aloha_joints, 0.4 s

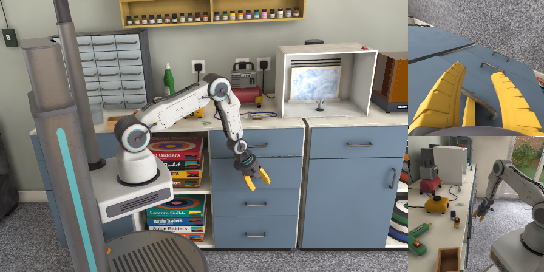R joints 2 66 103 -17 -93, 584 -18 205, 47 -2 -88, -88 -3 -47, 58. Torso joints 252. Camera -203 -1026 987, 42 82 -40, 88 -48 -5
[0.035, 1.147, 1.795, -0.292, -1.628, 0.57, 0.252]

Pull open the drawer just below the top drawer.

[0.207, 1.097, 1.865, -0.156, -1.770, 0.53, 0.252]
